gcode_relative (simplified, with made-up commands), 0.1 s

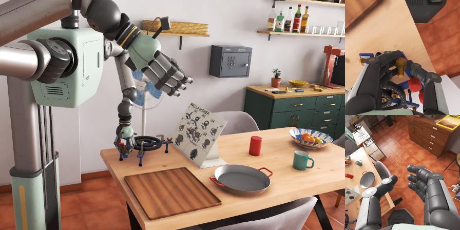R 495 -411 642, 79 9 -60, -4 -98 -19, 22, tips 0 -20 144, 23 19 147, 0 19 147, -23 19 147. L 172 384 89, 0 0 -100, -100 8 0, 19, tips 0 17 144, 23 -11 145, 0 -20 147, -23 -12 144. Base. Camera 538 -1171 789, -7 95 -29, 99 10 6

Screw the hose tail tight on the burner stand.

T1 G91 G1 X0.0 Y0.0 Z0.0 A0.0 B0.0 C0.0 S21.8
T2 G91 G1 X0.4 Y-0.6 Z-0.2 A-0.2 B-0.4 C-11.6 S4.4
